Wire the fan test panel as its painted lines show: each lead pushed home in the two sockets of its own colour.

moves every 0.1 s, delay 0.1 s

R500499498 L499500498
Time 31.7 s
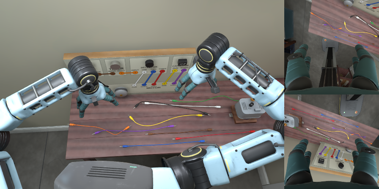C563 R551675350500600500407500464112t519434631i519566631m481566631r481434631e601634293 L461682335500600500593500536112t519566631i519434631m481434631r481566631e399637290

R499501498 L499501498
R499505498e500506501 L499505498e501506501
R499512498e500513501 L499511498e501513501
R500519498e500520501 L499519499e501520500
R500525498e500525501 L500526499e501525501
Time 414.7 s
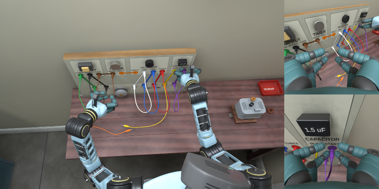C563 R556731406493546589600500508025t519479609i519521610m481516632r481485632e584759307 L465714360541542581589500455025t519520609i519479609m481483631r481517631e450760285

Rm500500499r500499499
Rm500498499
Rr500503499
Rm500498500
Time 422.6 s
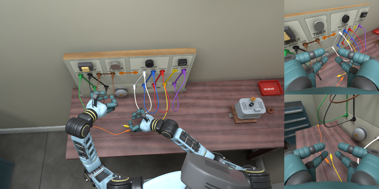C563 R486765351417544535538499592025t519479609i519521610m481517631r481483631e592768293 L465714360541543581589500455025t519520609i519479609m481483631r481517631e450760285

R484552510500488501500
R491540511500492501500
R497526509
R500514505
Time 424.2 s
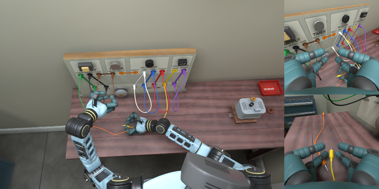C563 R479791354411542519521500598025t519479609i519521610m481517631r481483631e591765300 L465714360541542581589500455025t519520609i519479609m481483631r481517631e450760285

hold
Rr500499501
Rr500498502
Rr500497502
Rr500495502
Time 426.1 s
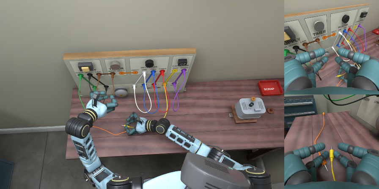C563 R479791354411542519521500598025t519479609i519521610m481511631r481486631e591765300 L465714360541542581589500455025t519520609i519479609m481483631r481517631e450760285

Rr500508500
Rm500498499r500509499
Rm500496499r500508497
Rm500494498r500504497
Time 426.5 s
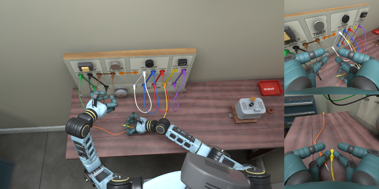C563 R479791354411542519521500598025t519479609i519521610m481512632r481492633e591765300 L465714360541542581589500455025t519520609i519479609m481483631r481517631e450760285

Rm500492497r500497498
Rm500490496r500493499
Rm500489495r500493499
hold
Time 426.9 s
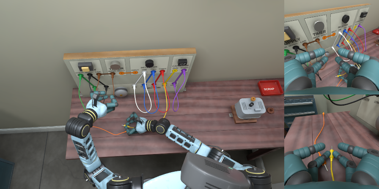C563 R479791354411542519521500598025t519479609i519521610m481509631r481488632e591765300 L465714360541542581589500455025t519520609i519479609m481483631r481517631e450760285

hold
Rm500505503r500509500
Rm500509504r500509500
Rm500511505
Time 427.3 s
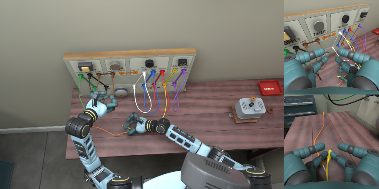C563 R479791354411542519521500598025t519479609i519521610m481504629r481484632e591765300 L465714360541542581589500455025t519520609i519479609m481483631r481517631e450760285

Rm500510504
Rm500502501
Rm500496498
Rm500493497
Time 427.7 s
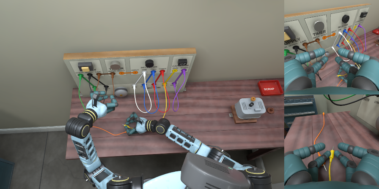C563 R479791354411542519521500598025t519479609i519521610m481514634r481490632e591765300 L465714360541542581589500455025t519520609i519479609m481483631r481517631e450760285

hold
Rm500494497
Rm500491496
Rm500488495
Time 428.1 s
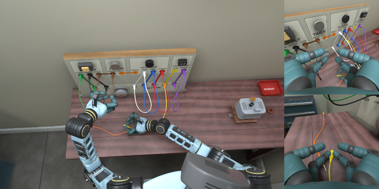C563 R479791354411542519521500598025t519479609i519521610m481510632r481490632e591765300 L465714360541542581589500455025t519520609i519479609m481483631r481517631e450760285

Rm500487494
Rm500487494
hold
hold
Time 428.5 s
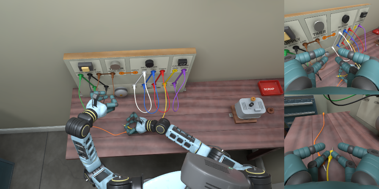C563 R479791354411542519521500598025t519479609i519521610m481505630r481488633e591765300 L465714360541542581589500455025t519520609i519479609m481483631r481517631e450760285

hold
hold
R502500503500504500500
R502501506500509500500
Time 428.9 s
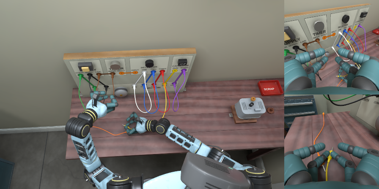C563 R479791354411542519521500598025t519479609i519521610m481504629r481487633e591765300 L465714360541542581589500455025t519520609i519479609m481483631r481517631e450760285

R503501509500512500500
R503502511500514500500m500507503
R504502512500515500500m500512505e490505484
R504503513501515500500m500516505e491504486
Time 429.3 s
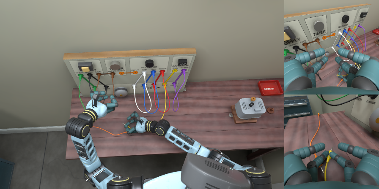C563 R479791357414542528531501595025t519479609i519521610m481502628r481486633e589766297 L465714360541542581589500455025t519520609i519479609m481483631r481517631e450760285

R503503509501511500500m500516505
Rm500508502
Rm500496499
Rm500490497
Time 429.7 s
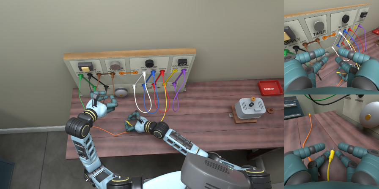C563 R480792360418542539543500590025t519479609i519521610m481519634r481489632e587767293 L465714360541542581589500455025t519520609i519479609m481483631r481517631e450760285

Rm500490497
Rm500493497
R501499499m500489496
Rm500487495
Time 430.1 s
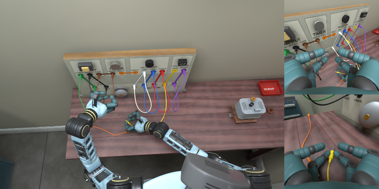C563 R480792360418542540544500590025t519479609i519521610m481512632r481489632e587767293 L465714360541542581589500455025t519520609i519479609m481483631r481517631e450760285

Rm500489495
Rm500491496r500505498
hold
Rm500493497
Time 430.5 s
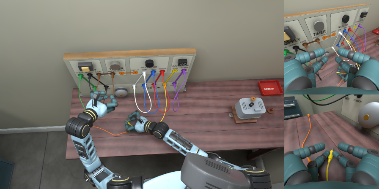C563 R480791360418542540544500590025t519479609i519521610m481509631r481488633e587767293 L465714360541542581589500455025t519520609i519479609m481483631r481517631e450760285

R501500499
hold
hold
Rm500507500r500496500
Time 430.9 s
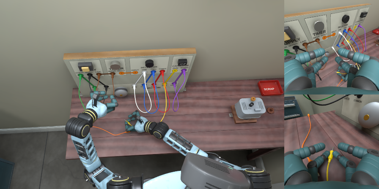C563 R480791360418542540544500590025t519479609i519521610m481510631r481488632e587767293 L465714360541542581589500455025t519520609i519479609m481483631r481517631e450760285

Rm500508499r500493500
Rr500491500
Rm500506500r500496500
Rm500502500r500500499
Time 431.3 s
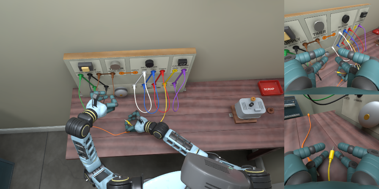C563 R480792360418542540544500590025t519479609i519521610m481516631r481482632e587767293 L465714360541542581589500455025t519520609i519479609m481483631r481517631e450760285

Rm500500501r500503499
Rm500499500
hold
Rm500499500
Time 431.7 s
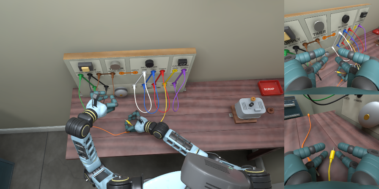C563 R480792360418542540544500590025t519479609i519521610m481518631r481483632e587767293 L465714360541542581589500455025t519520609i519479609m481483631r481517631e450760285

hold
hold
Re503498506
Re508496514
Re513493522
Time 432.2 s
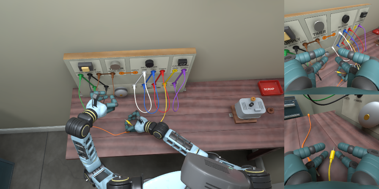C563 R480792360418542540544500590025t519479609i519521610m481517631r481483632e588767294 L465714360541542581589500455025t519520609i519479609m481483631r481517631e450760285

R501500499500501500500e513492522
R502500498500504501500
R503499498501508502500
R503499497501511503500
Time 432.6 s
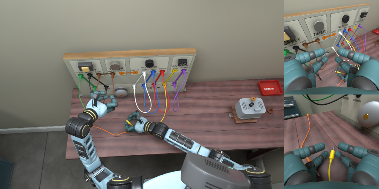C563 R480792360419542542546500589025t519479609i519521610m481517631r481483632e591766298 L465714360541543581589500455025t519520609i519479609m481483631r481517631e450760285

R504499497502512503500e488510471
R503501498
R503502499501505501500
hold
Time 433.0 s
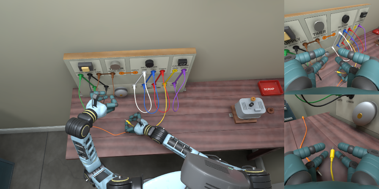C563 R481792360423539551555500583025t519479609i519521610m481517631r481483632e588768290 L465714360541542581589500455025t519520609i519479609m481483631r481517631e450760285

hold
R501500499
hold
hold
Rm500493500r500507500
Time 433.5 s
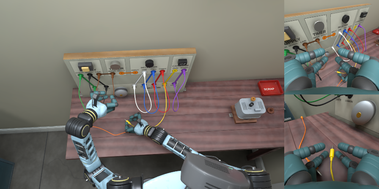C563 R481792360424538552556500583025t519479609i519521610m481517631r481483632e587769289 L465714360541542581589500455025t519520609i519479609m481483631r481517631e450760285

hold
hold
Rm500495500r500505499
Rm500493499r500507498
